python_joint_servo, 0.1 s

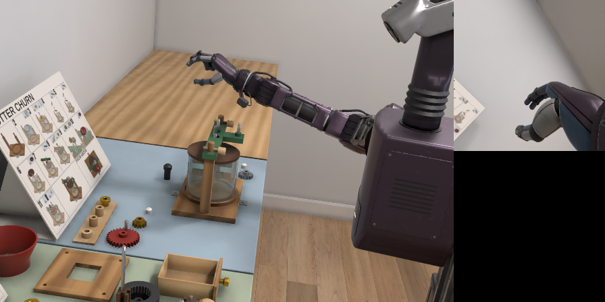R joints 18 66 -2 85 -12 4 73, 590 -475 308, 93 -4 -37, 37 6 93, 38, tips 12 14 104, 20 64 105, 5 65 105, -8 33 55, -17 32 50. Torso joints 693. Base. Camera 157 967 710, 20 -90 -38, -96 -26 10
arm.servo_j([0.322, 1.149, -0.036, 1.492, -0.203, 0.064, 1.274])
arm.gripper.move(0.038)
arm.move_thumb(0.012, 0.014, 0.104)
arm.move_index(0.020, 0.064, 0.105)
arm.move_middle(0.005, 0.065, 0.105)
arm.move_ring(-0.008, 0.033, 0.055)
arm.move_little(-0.017, 0.032, 0.050)
torso.move(0.693)
base.move(0.000, 0.000, 0.000)

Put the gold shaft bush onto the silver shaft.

arm.servo_j([0.697, 1.239, -0.526, 1.556, -0.062, -0.238, 1.304])
arm.move_ring(-0.008, 0.034, 0.055)
arm.move_little(-0.018, 0.033, 0.050)
